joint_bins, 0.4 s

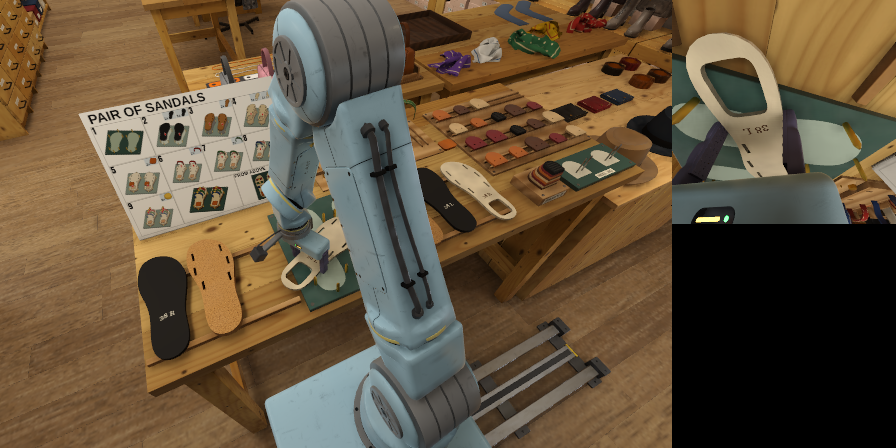R joints -5 28 3 131 -9 24 64, 431 46 13, 0 0 -100, 86 50 0, 66. Torso joints 514. Base. Camera 9 151 625, 58 -28 -77, -43 -90 0

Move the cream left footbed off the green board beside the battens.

129 117 130 127 126 142 122 202 128 128 128 128
